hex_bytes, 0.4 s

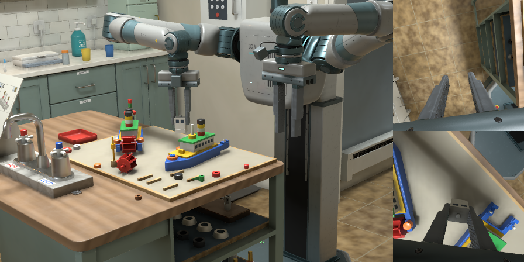R -67 508 1932, 0 100 0, 98 0 -19, 35. L 209 401 1411, 0 100 0, -65 0 76, 40. Base. Camera 611, -1 27 96, 100 3 0

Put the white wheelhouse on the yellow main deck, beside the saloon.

3B19025E08197F4AB6CDD800800800800800800B07800800800
